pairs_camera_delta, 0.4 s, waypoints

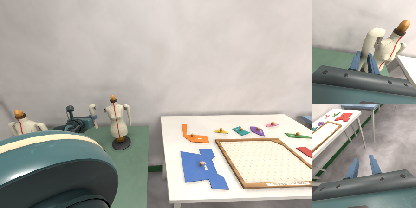R 540 481 2, 60 24 76, 68 35 -65, 32. L -364 76 702, 5 -20 98, 100 0 -5, 22. Base. Head 43 29. Camera 1426, 0 -87 -49

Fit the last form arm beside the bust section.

R: position x=+0 y=+0 z=+0 | L: position x=+0 y=-10 z=+45 rotation rx=+0.2 ry=-0.6 rz=+0.0 grip=-13 | base forward=+0 left=+0 turn_left=+0.0 | head pan=-0.1 tilt=+0.0
